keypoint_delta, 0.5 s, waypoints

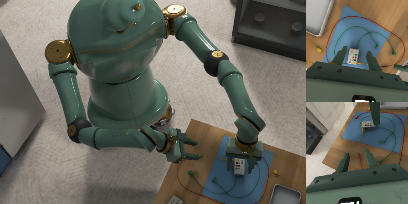R 72 1196 603, 76 64 10, 12 1 -99, 46. L 217 1191 529, -7 96 -26, -99 -2 17, 60. Camera 1250, -5 82 56, 100 6 0

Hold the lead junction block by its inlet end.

R501518498502500479497500523 L505531500501501499502501501
